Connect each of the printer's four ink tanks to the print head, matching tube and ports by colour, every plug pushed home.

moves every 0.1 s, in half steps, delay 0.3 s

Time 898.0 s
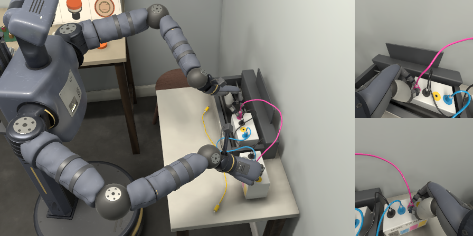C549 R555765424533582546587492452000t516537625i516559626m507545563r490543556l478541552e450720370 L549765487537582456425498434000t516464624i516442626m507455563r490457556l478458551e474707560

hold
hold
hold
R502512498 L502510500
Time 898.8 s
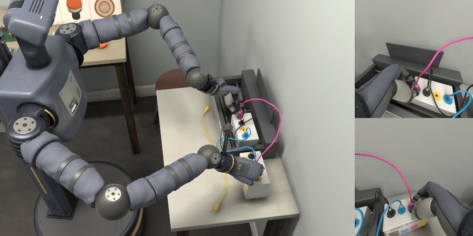C549 R555765424533582546587492452000t516537625i516558626m507545563r490543556l478542551e450720370 L549765487536582456425498434000t516464624i517442626m507455563r490457556l478458551e474707560

Rt500497500i499503500 Lt500503500i500497500
Rt500496500i499504500 Lt500503500
Rt499495500i499504500m500500502r500498503l500498503 Li500498500
Ri500501499m500499507r500499503l501497505 Lt500501500i499498500m500500502r500501502l500501501
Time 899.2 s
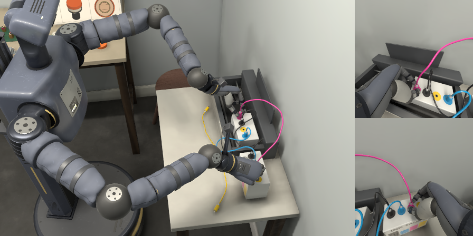C549 R556765424533583546587493452003t516535625i516561626m507545563r490543556l478542551e450720370 L549765487536582456425498434003t516466624i517440626m507455563r490457556l478458551e474707560

Rt499499499m500499505r500498507l500499503 Lt499501500m500501506r500500504l500501503
Rr500500504l501499505 Lm500501504r500501503l500502503
Rm500499504r500500504 Lm499501507r500502506l501502506
Rr500500502l501499504 Lr500501504l501501504
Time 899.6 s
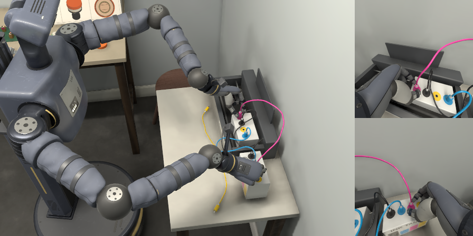C549 R556765424532583546587493452008t515530625i515564626m507544567r490542559l478540554e450720370 L549765487536582456425497434006t516468624i516438626m507456564r490458557l478458551e474707560

R500498500r500500502l500500502 L500498500m500500505r500500504
R502492502500500504500m500500502 L500490498504500500500r500500502l500500502
R504484502502500508500r500499502l500500501 L502484496506500500500m500500502r500501503
R504484502502500510500m499501502 L502484496506500502500r500500502
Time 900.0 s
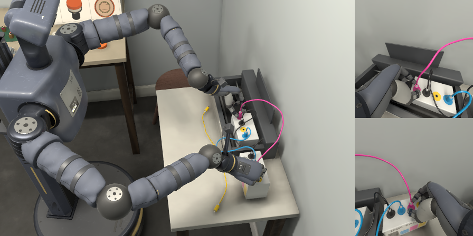C549 R556765424532583546587493452007t515531624i515563625m507542572r490541564l479539559e450720370 L549765487536582456425497434007t516469624i516437626m506457572r490459563l478460557e474707560

R502490502502500510500 L502486496506500502500r500500502l501500501
R502494502500500506500 Lr500500501l501500501
hold
hold
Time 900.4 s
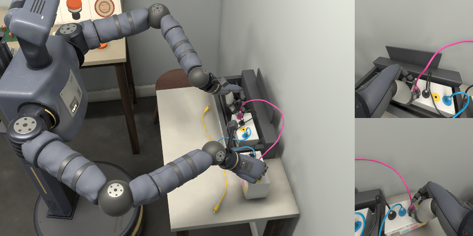C549 R556763424527584547587499451007t515531624i515563625m506543573r490540566l479539560e452718372 L550762487535585460425500434007t516469624i516437626m506457574r490459566l478461559e475705558

Rt500503500i500497500 Lt499497500i500506499
Rt500504500i500496500 Lt499496500i500507499
Li500506500
Rt500503500i500496500 Lt500496500i500504500
Rt500503500i500496500 Lt500496500i500505500
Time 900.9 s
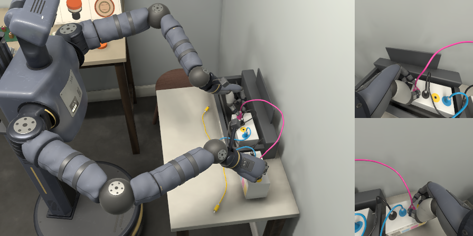C549 R556762424526585547587500452007t515532624i515563625m506543574r490540566l479539560e452717373 L550762487535585460425500434006t515468624i516438626m506457574r490460566l479461559e475704557

Rt500503500i500496500 Lt500496500i500500499
Rt500503500i501496500 Lt500499499i500503499
Rt500498500i501495500 Lt501495498i501507497m500499499r500500498l500500499
Rt500503499i500497499 Lt501494498i502509498m500500497r500500497l500500497
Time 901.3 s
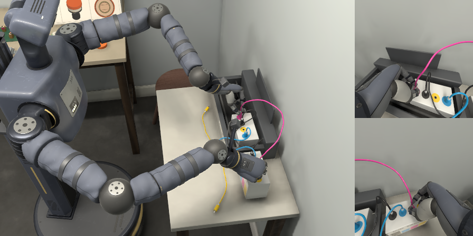C549 R556762424526585547587500452000t515536624i516557625m506543574r490540566l479539560e452717373 L550762487535585460425500434000t515464625i516444626m506457574r490460566l479461559e475704557

R500500500t501506498i501495498m500500497r500500497l500500498 Li501508498
Rl501500497 Lt500493498m500500497r500500497
Rt501508498i501494498m501500497 Lt500495499i500505498m500500497r500500497l501499498
Rm501500497r500500497l501501497 Lm500500497l501499498
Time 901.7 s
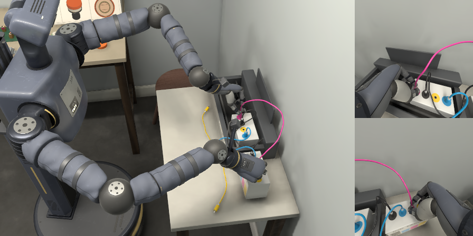C549 R556762424526585547587500451000t515536624i516555626m506543574r490540566l479539560e452717373 L550762487535585460425500434000t515463624i517446625m506457572r490460564l479461557e475704557

Rm500500497 Lm500500497r500499498l500499498
Rm500500497r500500497l500500498
Rt500505499i501495499m500500497r499501498l500500498
R500502500i501495498l500501499 L500502500i501506498r500499499
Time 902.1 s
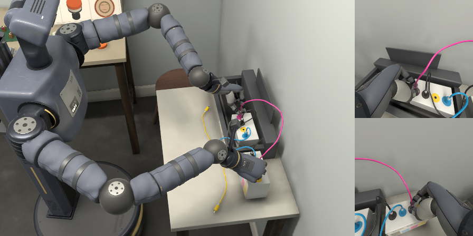C549 R556762424526585547587500451000t515537624i516555625m507543570r491540563l479539556e452717373 L550762487535585460425500434000t515463624i516446625m506457569r490460561l479460555e475704557

R502504498i501494498l500501499 L502506500t501494498
R502512498t501506498r500501499 L502512500
R502520498t500506498 L502520502t500493498i501507498m500499499r499500499l500500499
R502528500500500502500t500508498i501493498m500501499 L502530502t500493498
R502538500r500501499l500500499 L502538500e502508494
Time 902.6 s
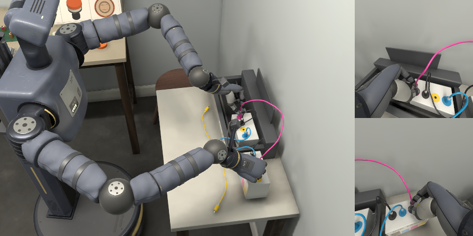C549 R557762424526584547587499452000t515537624i517555625m507544566r490541559l479541554e452718373 L550762487535585460425500434000t515463624i516446625m506456567r490458560l479459554e475705557

R502544498 L504544500
R502550498 L504550500
R502548498m500500501r500500501l500500501e502510504 L502548498m500501501l501500501
Lr500500501
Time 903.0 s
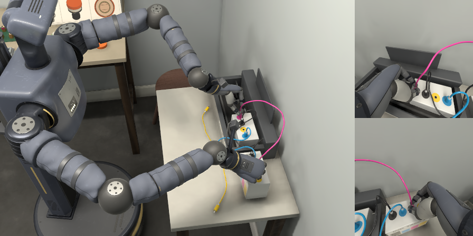C549 R556763424527584547588499452000t517538624i517554626m507544566r490542559l479541553e453719373 L550763487537584459425501434000t516464624i517447625m506455566r490458559l478459553e475705557

R504548500m500499502
Rl501500501
Rr500499501
R504546500
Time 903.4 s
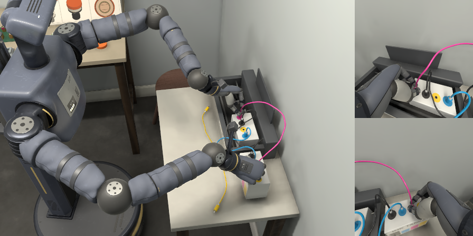C549 R556764424528583548588498452000t517538624i517555626m507545566r490542559l478541554e452719373 L550764487538583459425502434000t518463624i517446626m506456567r490458559l479459554e475706557

R504532500 L502532498
R502516500 L502516498
R502502502 L502502498
R502492502 L500492500
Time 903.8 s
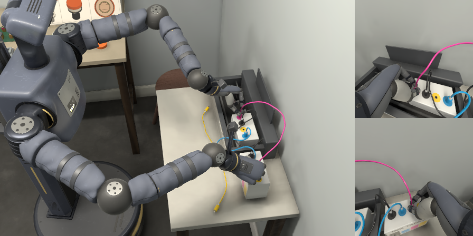C549 R556764424528583548588498452000t517538624i517555626m507544568r490541560l479541554e452719373 L550764487538583459425502434000t518463624i517446626m506456567r490458560l479459554e475706557

R500490500 L500490500
Rt500509497i501490497r500500499 Lt500492498i502509497
Rt501511496i502489496m500501499r500501499l500500499 Lt501491497i502510496m500499499r500500499l500500499
Rt501510497m500501498r500501498l500500498 Lt500494498i501506498m500499498r500499498
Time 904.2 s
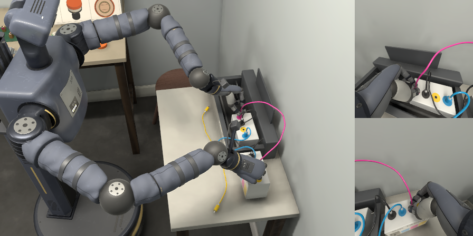C549 R557764424526585547587500452000t516538625i517555626m507544568r490541560l479541554e452718373 L550764487535585460425500434000t516463624i516446626m506456567r490458560l479459554e475705557

Rt500507498i501493498m500500497
Rm500500499 Lr500500499
R498492500 L496494502i501506498
R498492500 L496492502
R496492500 L496490502
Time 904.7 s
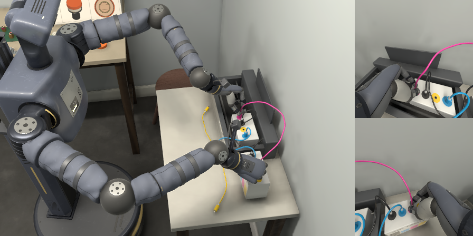C549 R557763424525585547587500452000t515538625i517554626m507544565r490542558l478541553e452718373 L550763487535585460425500434000t515464624i516446626m506455565r490458558l478459553e475705557

R496492500
Lm500500501
hold
hold
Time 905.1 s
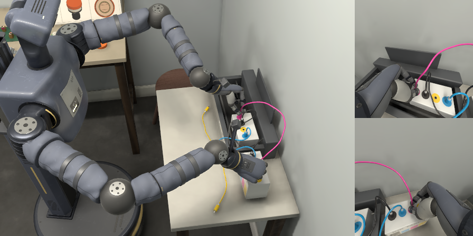C549 R557763424525585547587500452000t514538625i516554626m507544566r490542558l478541553e452717373 L550763487535585460425500434000t514463624i517446626m506455565r490458558l478459553e475704557

hold
Rl500500501
Rt502504498i501496498m500500502r500500502 Lt501497499i500502499m500501501r500500502l501500501
Rt502497499i500504499m500499505l500500502 Lt501503500i499495500m500500502r500502503l501501504
Rt501492500i499510500m500499508r500498506l501499505 Lt501508500i499489500m500502505r500501507l500501503
Rt501491500i499511500m500499505 Lt501508500i499488500
Ri499509500m500499503r500499504l500499504 Li499492500m500501504r500500504l500500502
